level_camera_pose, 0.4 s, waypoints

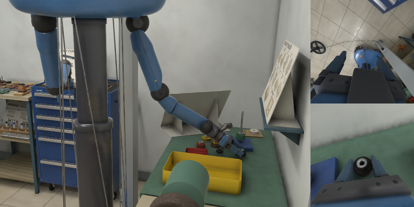R 465 709 1576, 81 50 -31, -36 0 -93, 52. L -554 562 1998, 0 100 0, 99 0 13, 94. Base. Camera 1568, 0 28 96, 100 -2 0
R616677644581550469464500407052 L361640750500600500599500513094 B500500500

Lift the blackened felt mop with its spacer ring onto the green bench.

R616678644581550469464500407048 L361641750
